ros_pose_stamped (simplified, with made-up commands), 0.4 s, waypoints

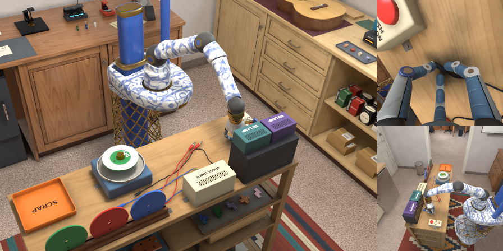R 570 56 24, -12 26 -96, 42 -86 -29, 20, tips 0 -18 146, 16 9 147, -16 9 146. Base. Camera 1528 -1180 1385, -55 53 -64, 66 75 5
pose: {position: {x: 0.5699, y: 0.0556, z: 0.0241}, orientation: {x: -0.963, y: -0.225, z: 0.032, w: 0.143}}
gripper: {position: 0.0204}
thumb: {thumb_x: 0.0000, thumb_y: -0.0181, thumb_z: 0.1465}
index: {index_x: 0.0159, index_y: 0.0090, index_z: 0.1467}
middle: {middle_x: -0.0158, middle_y: 0.0091, middle_z: 0.1464}
base: {forward: 0.0000, left: 0.0000, turn_left: 0.000}

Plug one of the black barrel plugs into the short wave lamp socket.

pose: {position: {x: 0.5695, y: 0.0558, z: 0.0181}, orientation: {x: -0.963, y: -0.224, z: 0.031, w: 0.144}}
gripper: {position: 0.0210}
thumb: {thumb_x: 0.0000, thumb_y: -0.0182, thumb_z: 0.1465}
index: {index_x: 0.0161, index_y: 0.0092, index_z: 0.1468}
middle: {middle_x: -0.0165, middle_y: 0.0093, middle_z: 0.1469}
base: {forward: 0.0001, left: 0.0000, turn_left: 0.000}
